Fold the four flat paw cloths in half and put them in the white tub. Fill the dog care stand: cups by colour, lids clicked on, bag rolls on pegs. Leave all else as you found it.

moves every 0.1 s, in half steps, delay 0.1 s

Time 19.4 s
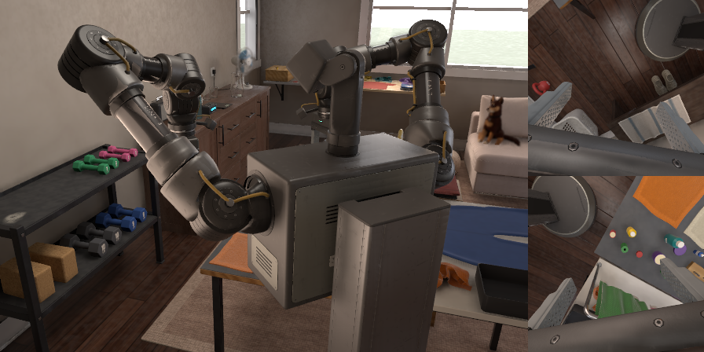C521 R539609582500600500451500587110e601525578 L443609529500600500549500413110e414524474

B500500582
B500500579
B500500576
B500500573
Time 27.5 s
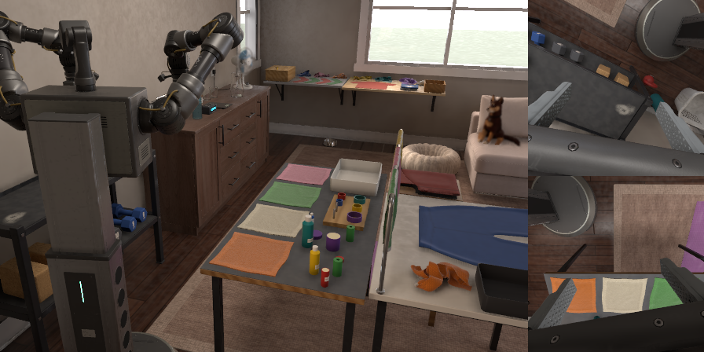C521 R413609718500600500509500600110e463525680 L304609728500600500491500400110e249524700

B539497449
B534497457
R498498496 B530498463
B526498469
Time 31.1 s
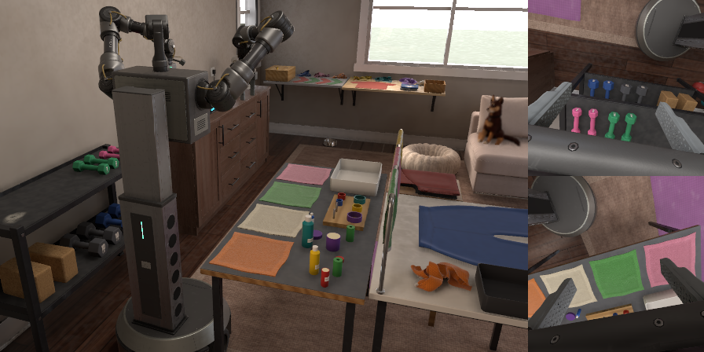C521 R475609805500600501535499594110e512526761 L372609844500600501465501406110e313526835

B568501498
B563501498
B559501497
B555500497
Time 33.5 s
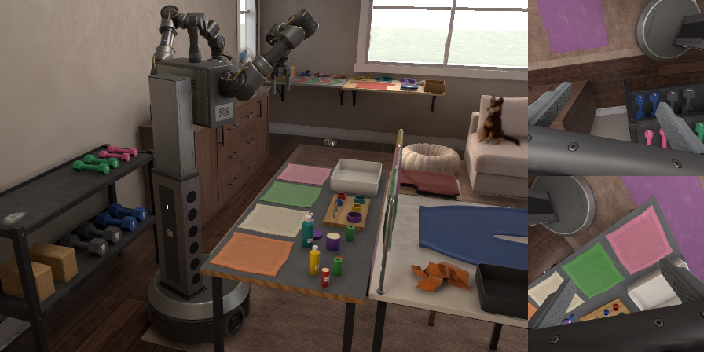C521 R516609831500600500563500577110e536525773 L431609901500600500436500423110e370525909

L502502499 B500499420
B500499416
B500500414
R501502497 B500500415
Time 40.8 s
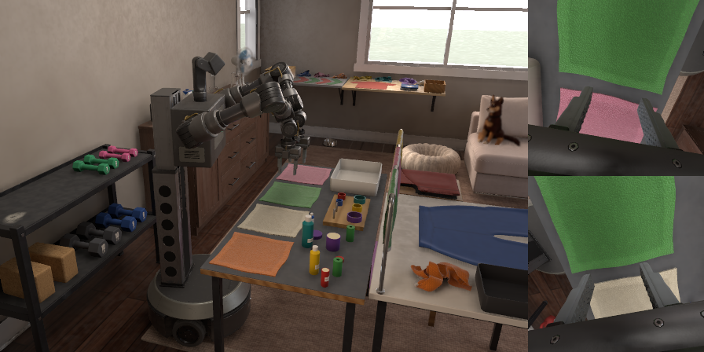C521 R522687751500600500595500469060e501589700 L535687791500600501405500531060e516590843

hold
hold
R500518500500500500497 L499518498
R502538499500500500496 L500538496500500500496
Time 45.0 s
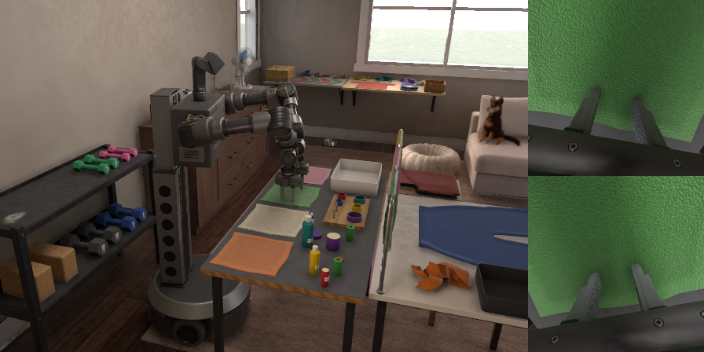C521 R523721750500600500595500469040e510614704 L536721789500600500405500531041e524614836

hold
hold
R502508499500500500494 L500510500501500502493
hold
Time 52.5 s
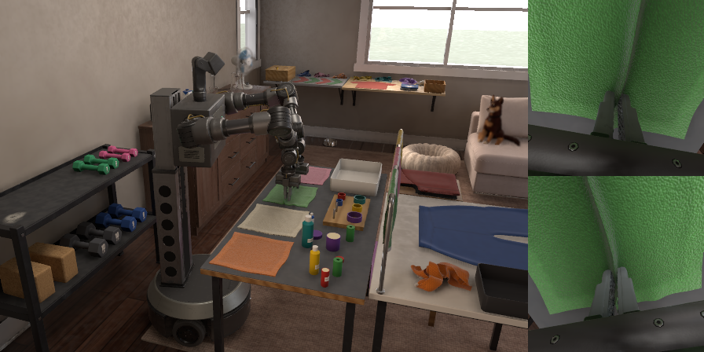C521 R523720751499600500595501469006e510614704 L536720789500600500405500531007e524614836

R500460500 L500462500
R498456501e487454498 L498456501
R497458499 L498456501
R499458498 L500458500e488456507
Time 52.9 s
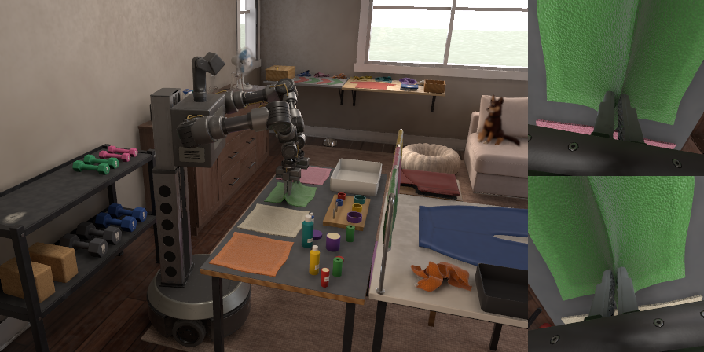C521 R523712750500600500595500469006e509608703 L536712789500600500405500531007e523609837

R500458500 L502458499e487456505
R500458500 L500460500e488458507
R500458500 L498458501
R500458500 L500458500
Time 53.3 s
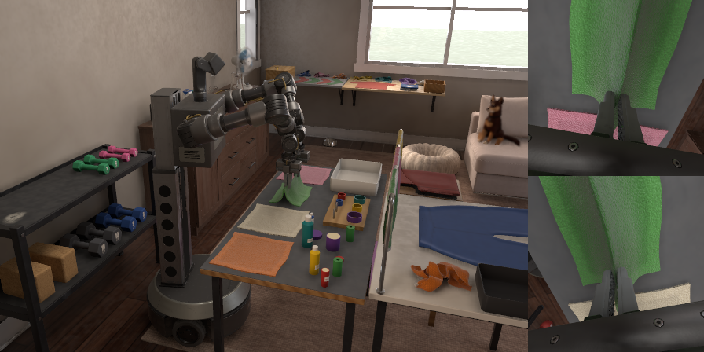C521 R523703750500600500595500469006e506601702 L536703789500600500405500531007e520602838

R500460500 L500460500
R500460500 L500458500
R500458500 L500458500
R500456500 L500456500
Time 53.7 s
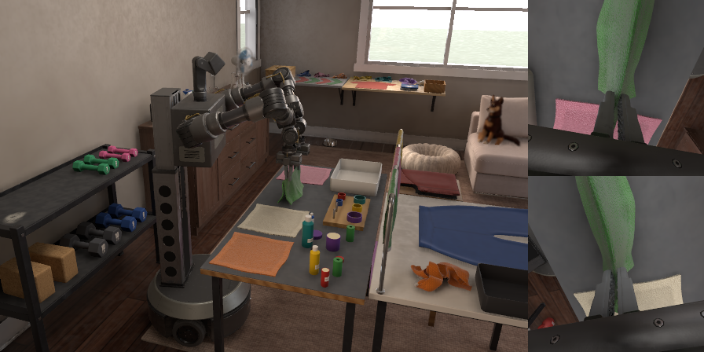C521 R523694750500600500595500469006e504595701 L536694789500600500405500531007e518596840

R500452500 L500454500
R500450500e474454498 L500450500
R499448498 L500448500e475454504
R500446500 L500446500
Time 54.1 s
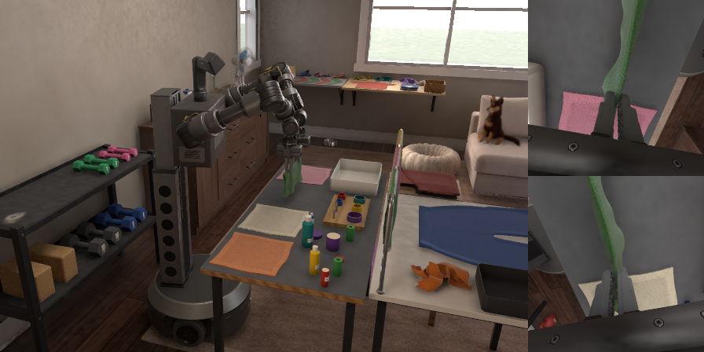C521 R523684750500600500595500469006e500588700 L536684788500600500405500531007e515589841

R498448501 L500448500
R498460501 L500458500
R500470500 L501470502
R502486499 L500486500
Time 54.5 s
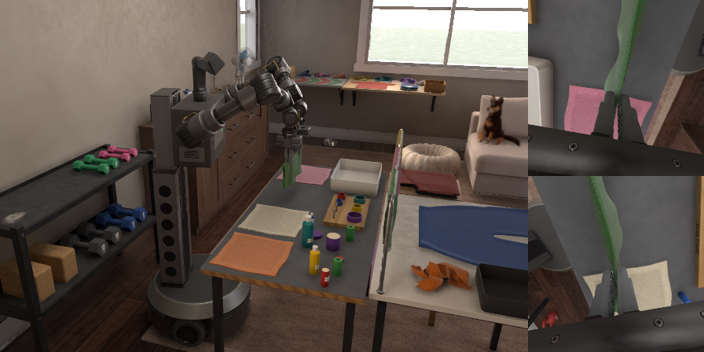C521 R523674750500600500595500469006e496581699 L536674789500600500405500531007e511582842

hold
hold
hold
hold
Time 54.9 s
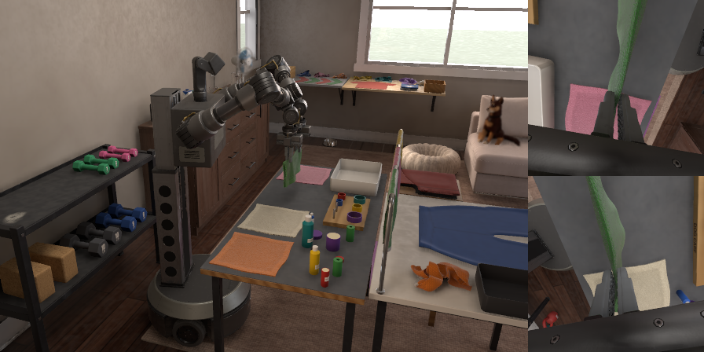C521 R523672750500600500595501469006e495580699 L536672788500600500405500531007e511581842

hold
hold
hold
hold
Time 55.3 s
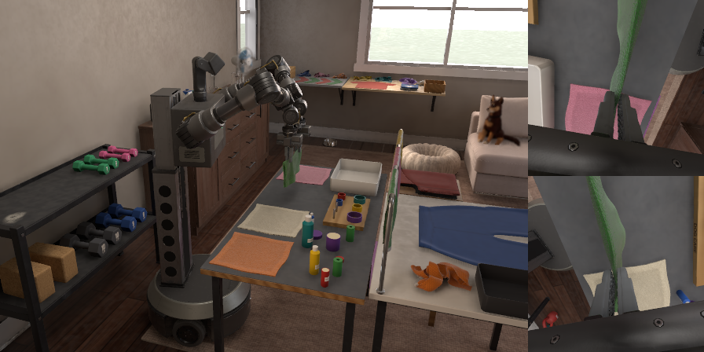C521 R523672750500600500595500469006e495580699 L536672788500600500405500531007e511581842

B500500502
B500500513
B500500530
R500502504 L500502504 B500500548
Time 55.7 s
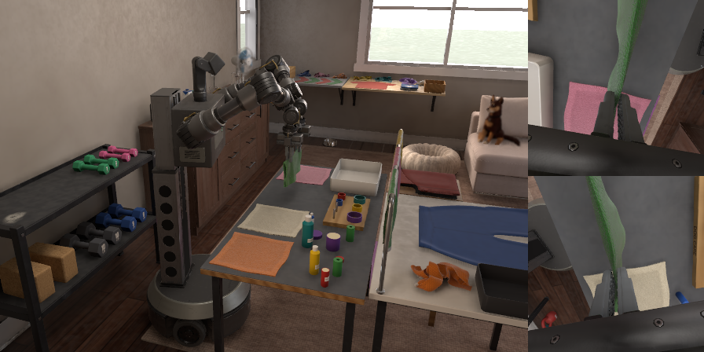C521 R524672753500600500596501471006e496580700 L536672791500600501404499529007e510581843

L500502509 B500500561
L499502507499498498500 B500500568
B500500567
L499500498500500500500 B500500562
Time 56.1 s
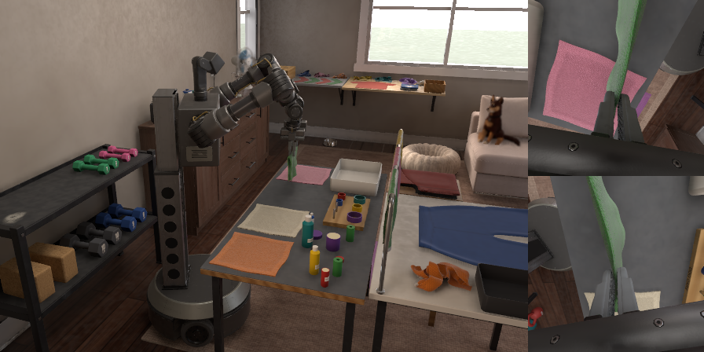C521 R528672775499600500599501489006e509580716 L532672815500600500401500511007e499581860

L500500496500500500495 B500500554
L501502497 B500500540
B500500522
L500502496 B503500504
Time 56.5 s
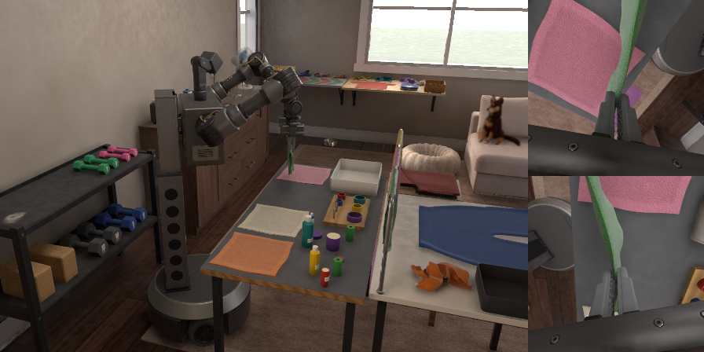C521 R528672792500600500600500503006e519580734 L527672833500600500400500496005e486581874

R501502493 L501502493 B513500493
B526500485
L509506500501500502500 B540499479
B551499474
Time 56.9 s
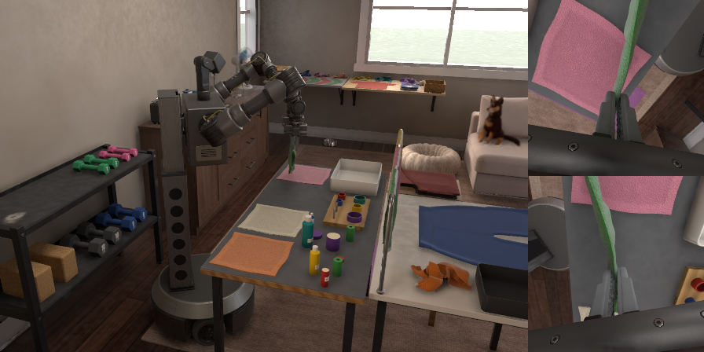C521 R535672790500600500600500501006e523580734 L534672831501600500400501499005e492581874

L507506501 B558499472
B562498470
B562498467
R500502496 B559498471
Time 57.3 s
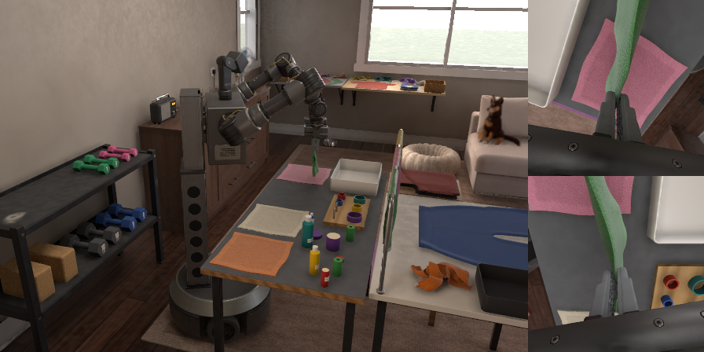C521 R560672785500600500600500492006e542580729 L563672825500600500400500508005e522581871

L499502498500502500500 B552499475
B543499480
L495500503 B531499485
R494498501 B516500491
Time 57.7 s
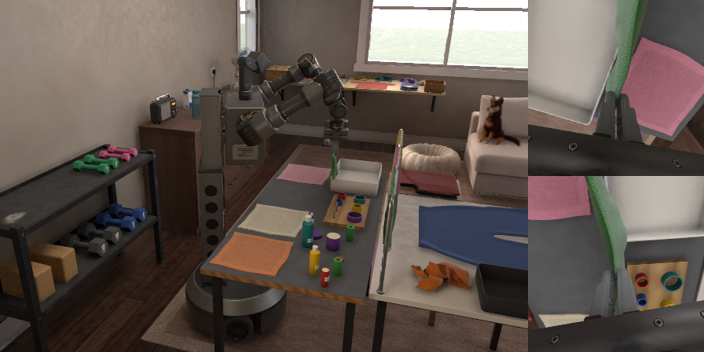C521 R581673778499600500599501485006e559580723 L587673818499600500401499515005e550581867

hold
R492498502 L492498502
hold
hold
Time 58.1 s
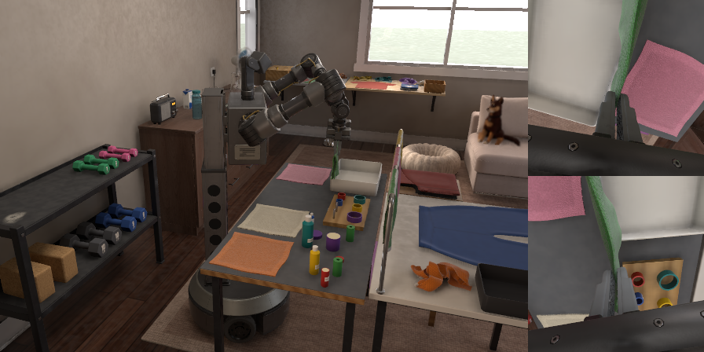C521 R582672777500600500599500484006e562580722 L588672817500600500401500516005e556581866

hold
hold
hold
hold
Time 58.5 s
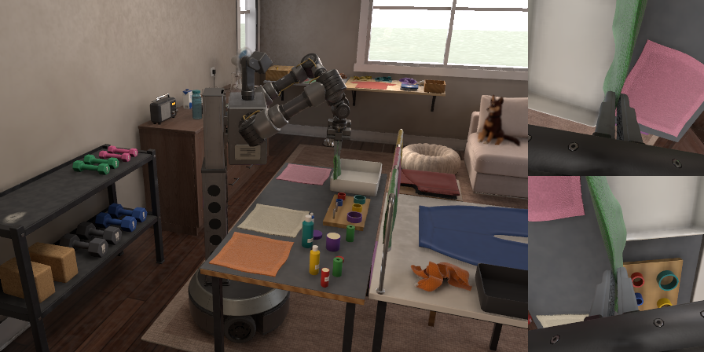C521 R582672777499600500599501484006e562580722 L589672817500600500401500516005e556581866

hold
hold
hold
hold
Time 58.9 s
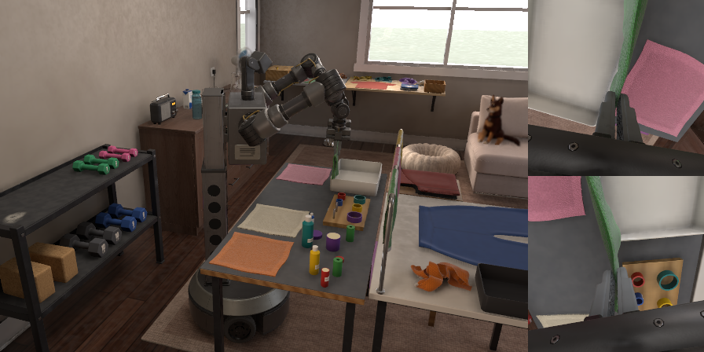C521 R582672777499600500599501484006e562580722 L589672817500600500401500516005e556581866

hold
hold
hold
hold
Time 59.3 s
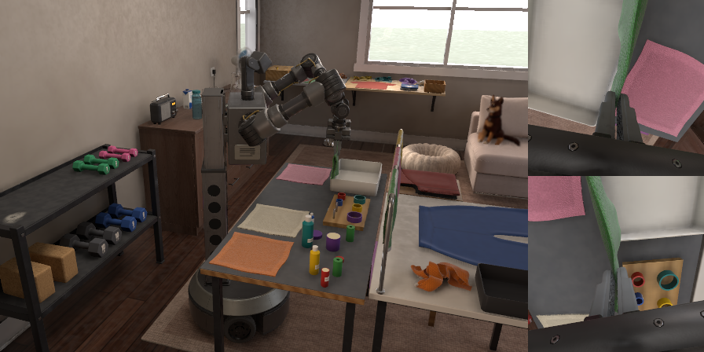C521 R582672777500600500599500484006e562580722 L589672817500600500401500516005e556581866

hold
hold
hold
hold
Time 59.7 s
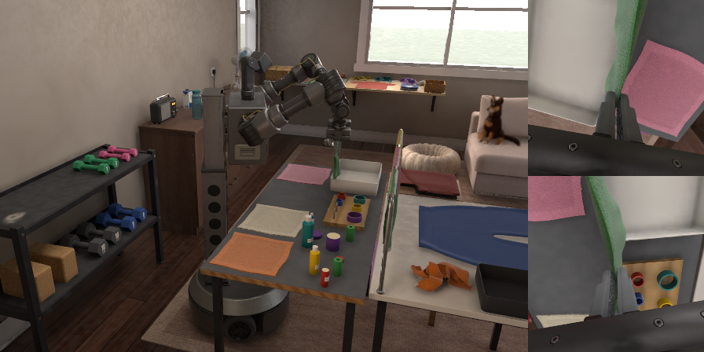C521 R582672777500600500599501484006e562580722 L589672817500600500401500516005e556581866

hold
hold
hold
hold
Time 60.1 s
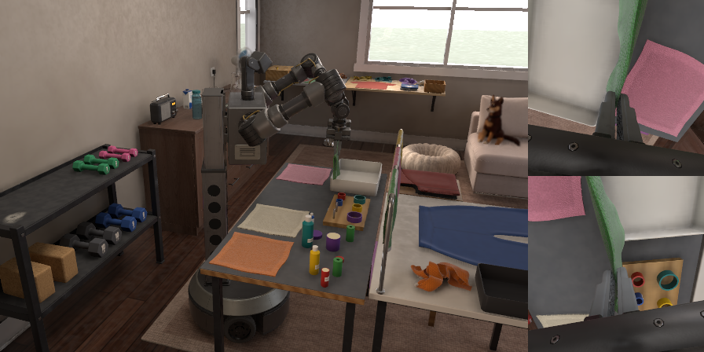C521 R582672777499600500599501484006e562580722 L589672817500600500401500516005e556581866

hold
hold
hold
hold
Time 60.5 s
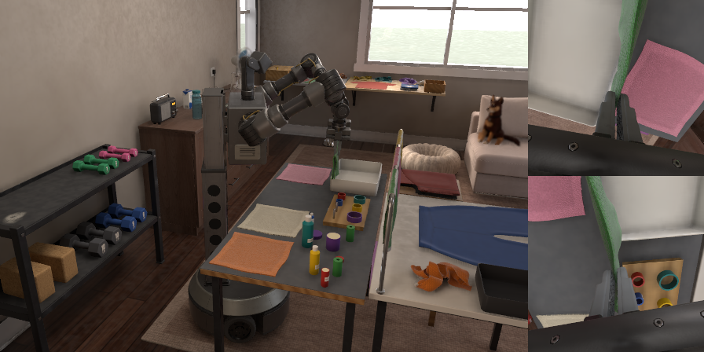C521 R582672777499600500599501484006e562580722 L589672817500600500401500516005e556581866

hold
hold
hold
hold
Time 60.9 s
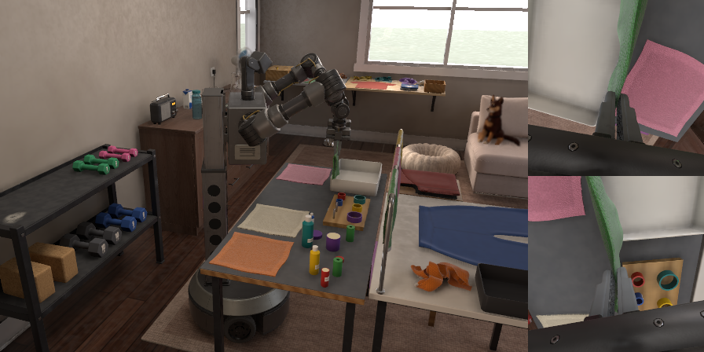C521 R582672777500600500599501484006e562580722 L589672817500600500401500516005e556581866

hold
hold
hold
hold
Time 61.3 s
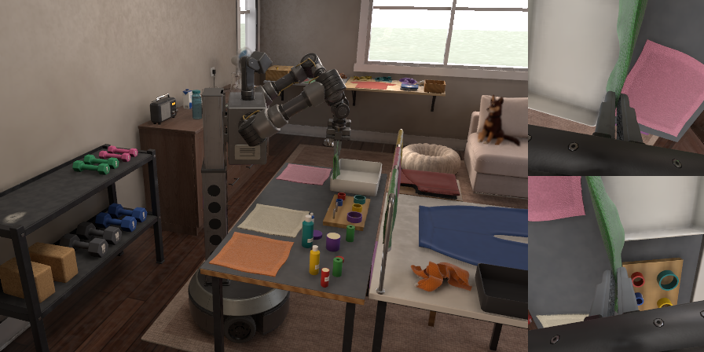C521 R582672777500600500599501484006e562580722 L589672817500600500401500516005e556581866

hold
hold
hold
hold
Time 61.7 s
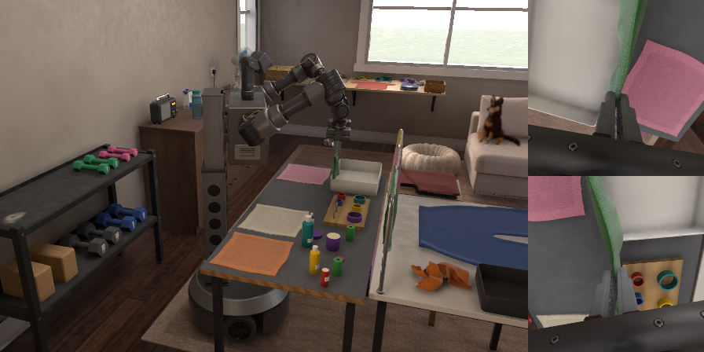C521 R582672777500600500599501484006e562580722 L589672817500600500401500516005e556581866

hold
hold
hold
hold
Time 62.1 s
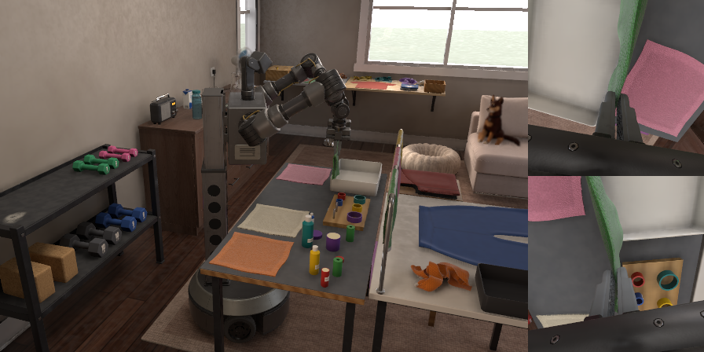C521 R582672777500600500599501484006e562580722 L589672817500600500401500516005e556581866

hold
hold
hold
hold
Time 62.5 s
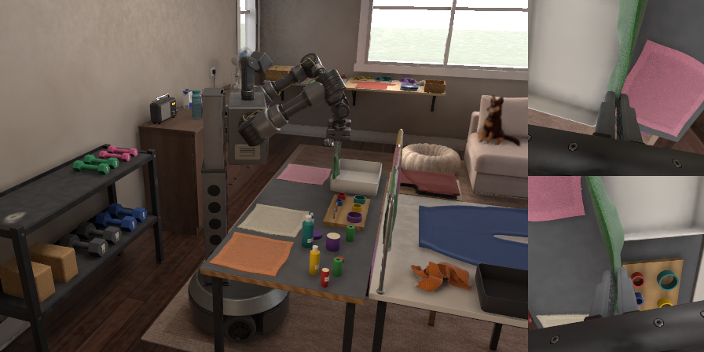C521 R582672777500600500599501484006e562580722 L589672817500600500401500516005e556581866

hold
hold
hold
hold
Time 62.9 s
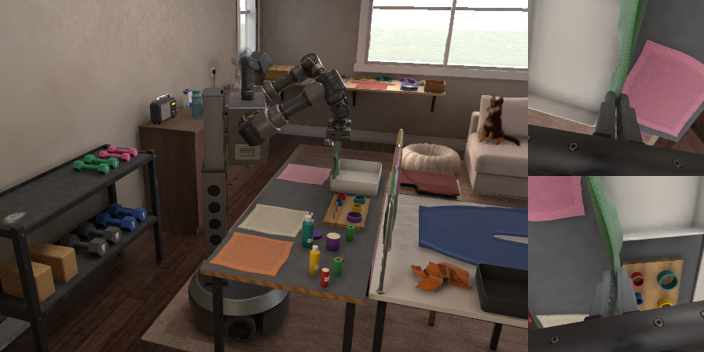C521 R582672777500600500599501484006e562580722 L589672817500600500401500516005e556581866

R504502511500502500500 L508502510500502500500
R509504525500504500500 L514504522500504500500
R514506538500506500500 L524506535500506500500
R518508545500508500500 L530508543500508500500
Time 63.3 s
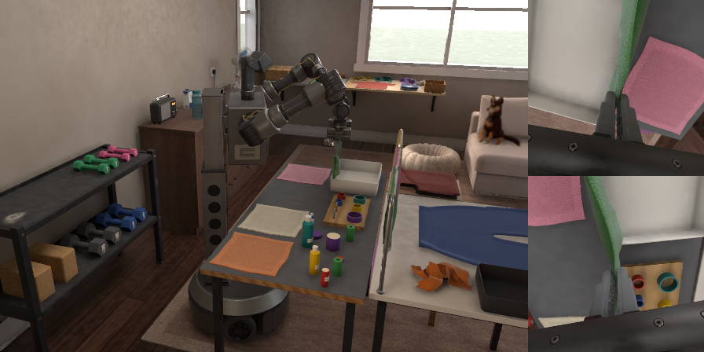C521 R583672780499600500598501482006e563581725 L590673819500600500402500518005e556581867

R520508549500510500500 L532506546500510500500
R520508546500510500500 L531506545500510500500
R520506546499508498500 L530506543500508500500
R520506546499508498500 L530508543500508500500
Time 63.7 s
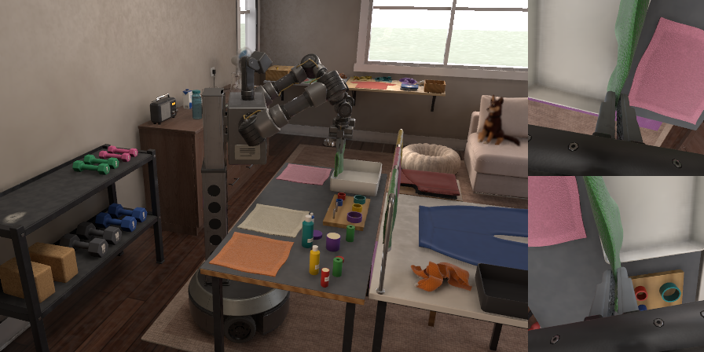C521 R587674790499600500597501476006e564583734 L597674829500600500403500524005e556582871

R518510545500508500500 L529510541499508498500
R515516540502508499500 L525514537501508497500
R508526523 L514526522e509518513
R502536508 L505536509e513526511
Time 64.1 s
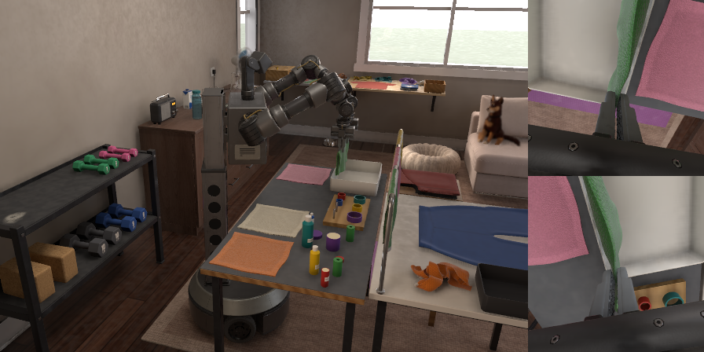C521 R591676799500600500596500471006e565586744 L603676837500600500404500529005e556584875

R499544498500500500500 L500544500
R499546498e507516505 L499546498
R497546499e507516505 L497546499
R498544501e508518502 L496544500
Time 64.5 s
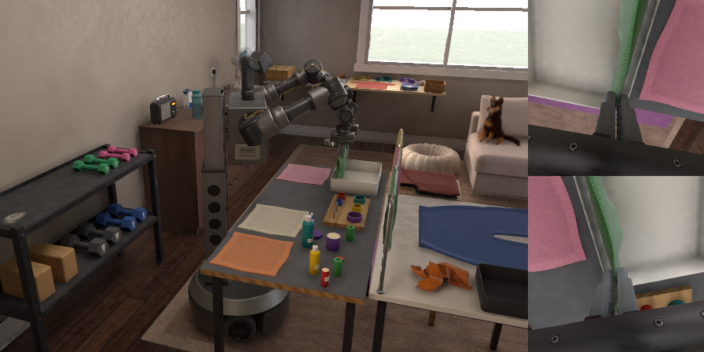C521 R591684799500600500596500471006e567591745 L603684837500600500404500529005e560591877

R498536501e507516501 L498534501
R500528500e504510503 L500526500
L500516500
R499506498
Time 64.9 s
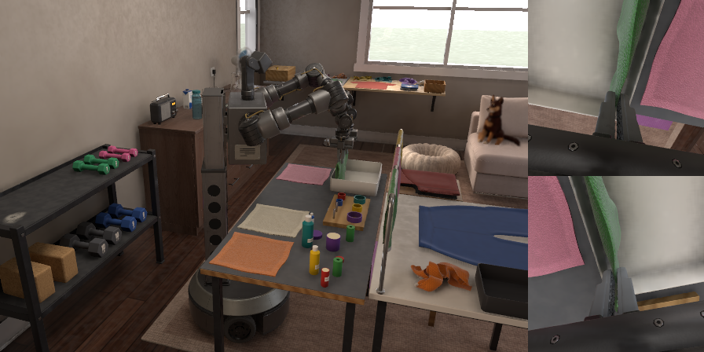C521 R591691799500600500596500471006e569595746 L603691837500600500404500529005e562595877

hold
hold
hold
R500502500
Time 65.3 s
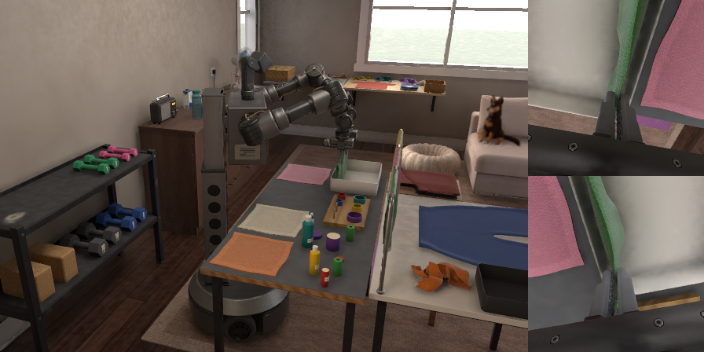C521 R591691799500600500596500471006e569596746 L602691837501600500404500529005e562595877

hold
hold
hold
hold
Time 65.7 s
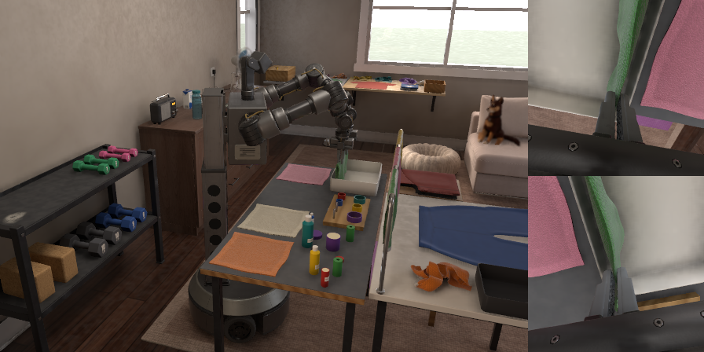C521 R591691799500600500596500471006e569596746 L602691837501600500404500529005e562595877

hold
hold
hold
hold
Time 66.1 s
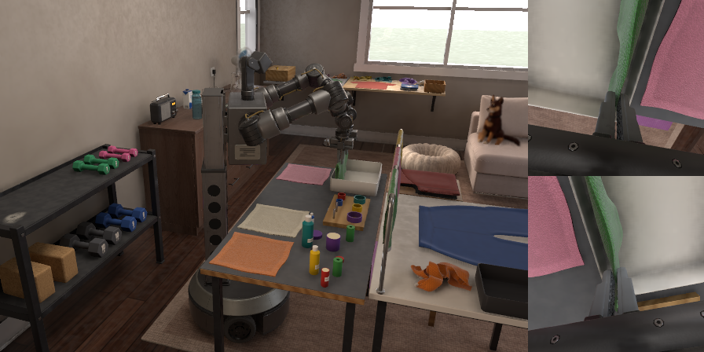C521 R591691799500600500596500471006e569596746 L602691837501600500404500529005e562595877

hold
hold
hold
hold
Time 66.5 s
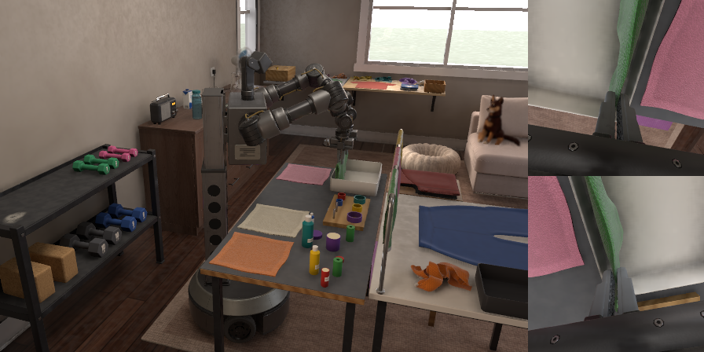C521 R591691799500600500596500471006e569596746 L602691837501600500404500529005e562595877

hold
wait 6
R504508498 L504508498
R508514498 L507514496
R510522497 L511520496
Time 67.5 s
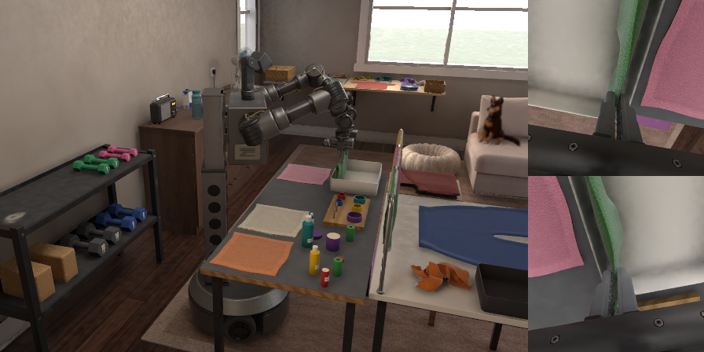C521 R591691799500600500596500471006e569596746 L603691837501600500404501529005e562596877

R513524495 L513524495
R517524493 L516524496e511524494
R519520494 L519520494500500500500e511526492
R521516493 L521516493
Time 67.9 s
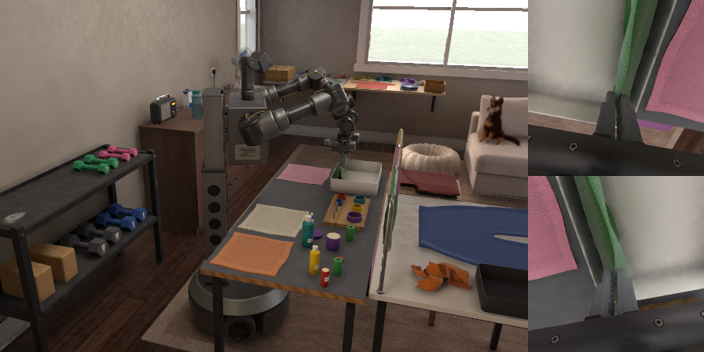C521 R594695798500600500596500471006e571599746 L605695836500600500404500529005e564600875

R524514494 L523514492
R525514491 L525514491
R525514491 L525514491
R523516492 L523516492
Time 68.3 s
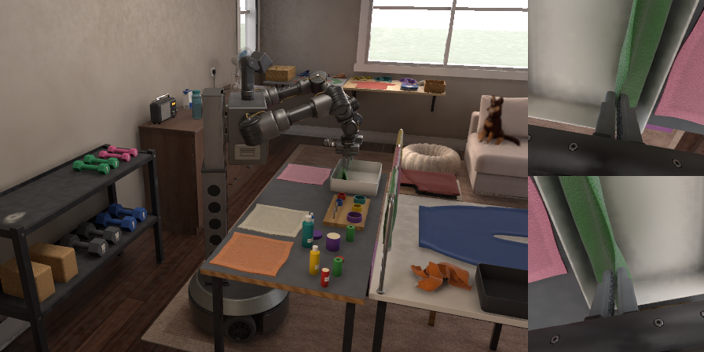C521 R598698796500600500596500471006e572602747 L610698835500600500404500529005e566604871

R524516494 L524516494
R524516494 L524516494
R523516492 L523516492
R521518493 L523518492e507524480
